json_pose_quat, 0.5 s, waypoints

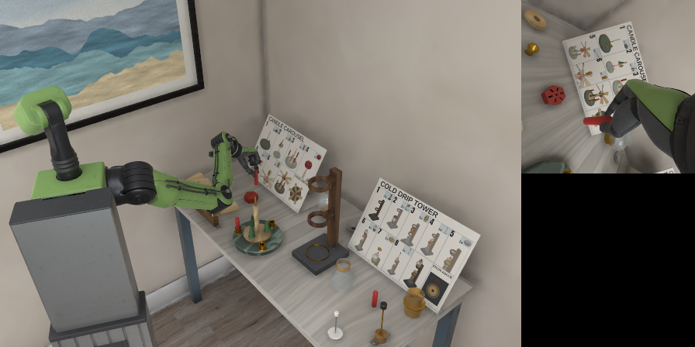R 505 -603 938, -31 -35 -88, 74 -67 0, 5, tips 15 32 125, 16 59 126, 7 45 62, -10 43 56. Base. Camera -1152 -277 2052, 81 -17 -55, -23 -97 -4
{"arm": {"position": [0.505, -0.603, 0.938], "rotation": [0.101, 0.886, 0.395, -0.223], "gripper": 0.005, "thumb": [0.015, 0.032, 0.125], "index": [0.016, 0.059, 0.126], "middle": [0.007, 0.045, 0.062], "ring": [-0.010, 0.043, 0.056]}, "base": [0.000, 0.000, 0.000]}

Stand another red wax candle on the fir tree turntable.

{"arm": {"position": [0.434, -0.622, 0.914], "rotation": [0.063, 0.939, 0.241, -0.235], "gripper": 0.000, "thumb": [0.016, 0.040, 0.122], "index": [0.017, 0.051, 0.123]}}
